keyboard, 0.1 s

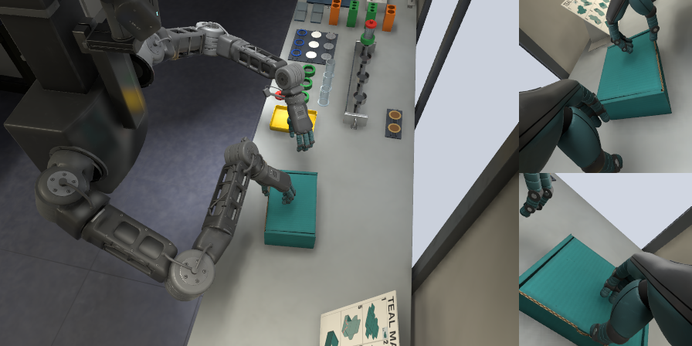R 28 1053 677, -6 100 0, 99 5 -9, 40, tips 15 19 124, 21 75 125, 4 73 125, -12 74 122. L 102 1045 882, 0 100 0, -38 0 93, 50, tips 15 -14 124, 21 -79 125, 4 -80 125, -13 -80 122. Base. Camera 1178, -2 81 58, 100 2 0

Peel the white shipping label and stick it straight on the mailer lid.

R> a5 r2 s23 q1 l2 x3 thumb 0 2 0 index 0 -3 0 L> x8 thumb 0 -1 0 index 0 1 0 middle 0 1 0 ring 0 1 0
